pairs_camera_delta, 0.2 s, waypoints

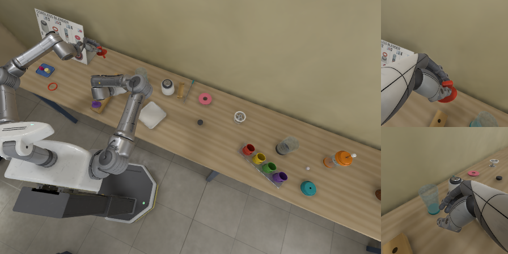R -459 -293 1381, -11 -31 94, 99 -13 7, 20, tips 16 32 134, 26 68 135, 7 69 135, -11 43 71. L -573 -488 1251, 59 8 80, 33 89 -33, 7, tips 17 -39 134, 26 -63 136, 6 -62 136, -11 -46 60. Base. Camera 1365, 2 -36 -93

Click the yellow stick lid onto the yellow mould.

R: position x=-57 y=+1 z=+4 rotation rx=+0.1 ry=-0.2 rz=-0.1 grip=-1 thumb thumb_x=+0 thumb_y=+0 thumb_z=+0 index index_x=+0 index_y=+0 index_z=+0 middle middle_x=+0 middle_y=+0 middle_z=+0 ring ring_x=+0 ring_y=+0 ring_z=+0 | L: position x=+0 y=-13 z=-34 rotation rx=+0.0 ry=-0.1 rz=+0.1 grip=-7 thumb thumb_x=+4 thumb_y=-31 thumb_z=-14 index index_x=-4 index_y=+15 index_z=-6 middle middle_x=-1 middle_y=+17 middle_z=-9 ring ring_x=+0 ring_y=+0 ring_z=+0 | base forward=+0 left=+0 turn_left=+0.0
